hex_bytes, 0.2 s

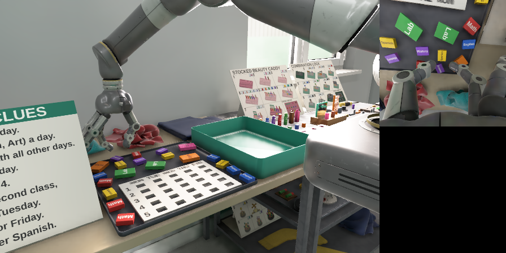R -243 293 800, -3 100 -2, -82 -3 -57, 31, tips 0 -29 176, 30 124 158, 0 26 178, -30 124 158. Base. Camera 387, -1 29 96, 100 3 0

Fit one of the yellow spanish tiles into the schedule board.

7FE7FC8B4800800800CB7800800800800800800800800800800800800800800800
